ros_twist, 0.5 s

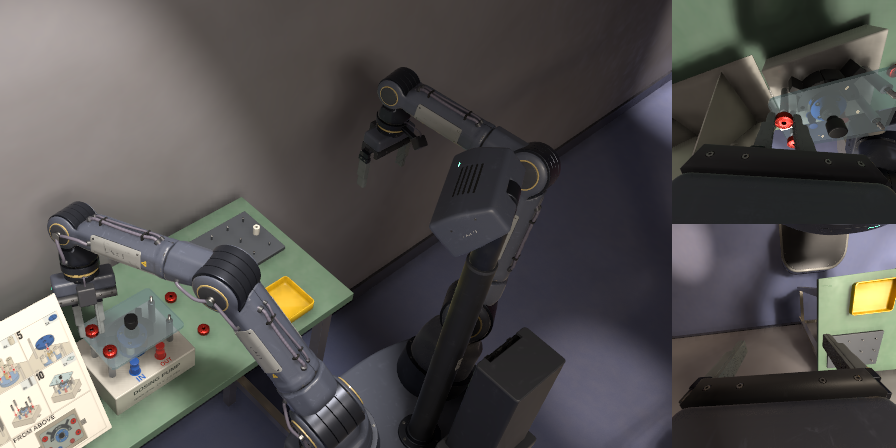R 396 -243 257, 0 0 -100, 0 100 0, 110. L 474 440 146, -30 10 -95, -36 -93 1, 24. Base. Camera -464 889 1479, 46 -54 -71, -67 -73 12

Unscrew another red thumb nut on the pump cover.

right_twist: {linear: {x: 0.000, y: 0.000, z: 0.000}, angular: {x: 0.00, y: 0.00, z: 0.00}}
right_gripper: {position: 0.110}
left_twist: {linear: {x: 0.001, y: 0.000, z: -0.002}, angular: {x: 0.00, y: 0.01, z: -0.01}}
left_gripper: {position: 0.034}
cmd_vel: {linear: {x: 0.000, y: 0.000}, angular: {z: 0.000}}
